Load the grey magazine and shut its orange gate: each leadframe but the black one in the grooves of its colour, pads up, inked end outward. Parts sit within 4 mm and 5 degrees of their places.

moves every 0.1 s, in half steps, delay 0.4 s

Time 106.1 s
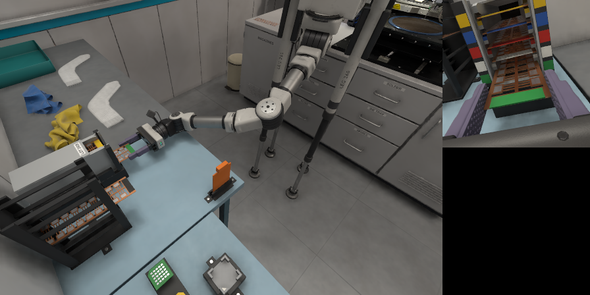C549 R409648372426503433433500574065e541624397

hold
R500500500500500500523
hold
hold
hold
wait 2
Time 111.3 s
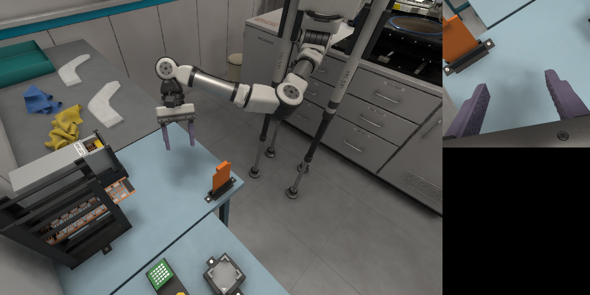C549 R468629361513583446407491465066e547602386

R581482458521474508500e573446479
R564486468515478507500e559454487
R540490480509486505500e539466493
R518496490505494503500e520480498
Re503496499
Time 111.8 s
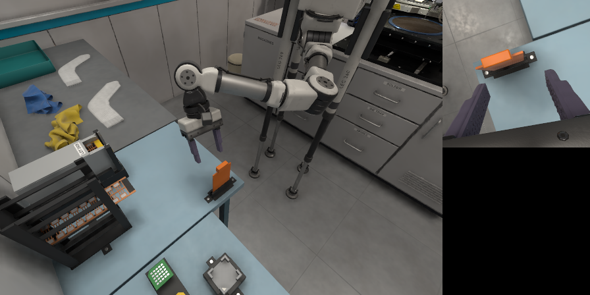C549 R491624348520593469420498440066e565590377

hold
R499500502
R499502502500500500488
R499510502e504496500
R499522502502500501500e507496500
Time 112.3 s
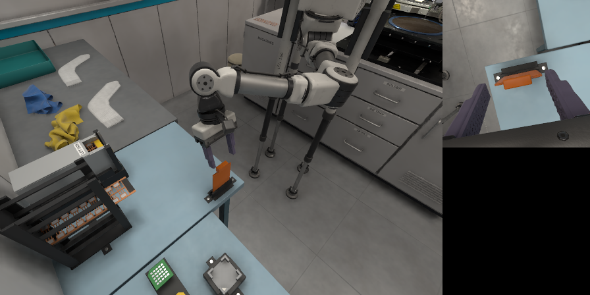C549 R499622345520595477426499433066e574583375

R501536503503500502500e510496499
R500546504503500502500e510496499
R499542502e507494500
R500528500e503496499
R500514500e504498500
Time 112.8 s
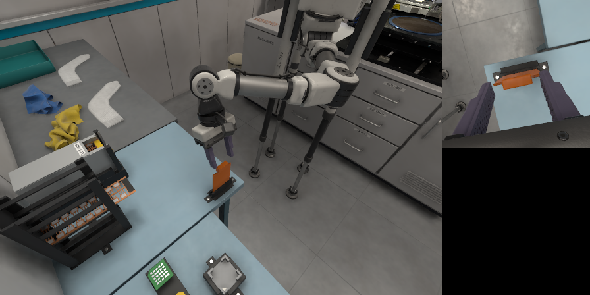C549 R499626345519596478426500433054e575583375

hold
hold
hold
R500500500500500500460
R500500500500500500460
